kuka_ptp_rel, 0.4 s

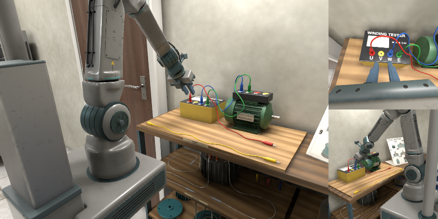R joints -1 6 2 131 -55 7 51, 542 5 164, 63 -6 -77, 5 -99 12, 22. Torso joints 523. Camera -292 -500 406, 74 59 -31, 61 -79 -6

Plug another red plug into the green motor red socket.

PTP_REL {A1 16.95, A2 -0.58, A3 13.19, A4 -2.36, A5 25.78, A6 7.05, A7 -37.83}
GRIP(25.2)
